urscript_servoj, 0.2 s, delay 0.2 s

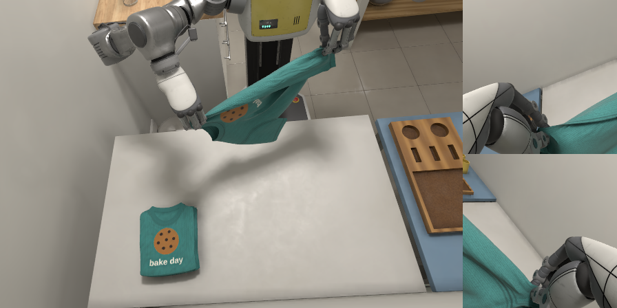R joints 62 74 -24 119 84 -89 36, 601 -308 353, 0 0 -100, 94 35 0, 0, tips 19 50 131, 25 60 135, 7 57 134, -11 54 132. L joints 126 53 -74 127 102 -101 118, 480 40 430, 0 0 -100, -94 -34 0, 0, tips 19 -52 131, 27 -63 136, 6 -61 134, -11 -56 131. Torso joints 651. Base. Camera 1007 -203 938, -45 -3 -89, 9 99 -8
servoj([1.0821, 1.2977, -0.4176, 2.0763, 1.4746, -1.5599, 0.6250]) # right
rq_move(255) # right
set_thumb([0.019, 0.050, 0.131]) # right
set_index([0.025, 0.060, 0.135]) # right
set_middle([0.007, 0.057, 0.134]) # right
set_ring([-0.011, 0.054, 0.132]) # right
servoj([2.2075, 0.9316, -1.2879, 2.2161, 1.7785, -1.7569, 2.0656]) # left
rq_move(255) # left
set_thumb([0.019, -0.052, 0.131]) # left
set_index([0.027, -0.063, 0.136]) # left
set_middle([0.006, -0.061, 0.134]) # left
set_ring([-0.011, -0.056, 0.131]) # left
set_torso([0.651])
set_base([0.000, 0.000, 0.0000])

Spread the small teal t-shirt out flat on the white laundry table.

servoj([1.1309, 1.2416, -0.4724, 2.0402, 1.4108, -1.5802, 0.6582]) # right
set_thumb([0.023, 0.084, 0.111]) # right
set_index([0.020, 0.036, 0.123]) # right
set_middle([0.006, 0.047, 0.128]) # right
set_ring([-0.011, 0.055, 0.132]) # right
servoj([2.1394, 0.9467, -1.3172, 2.1998, 1.6835, -1.7238, 1.9939]) # left
set_thumb([0.023, -0.084, 0.111]) # left
set_index([0.020, -0.037, 0.123]) # left
set_middle([0.006, -0.049, 0.129]) # left
set_base([0.000, 0.000, 0.0001])
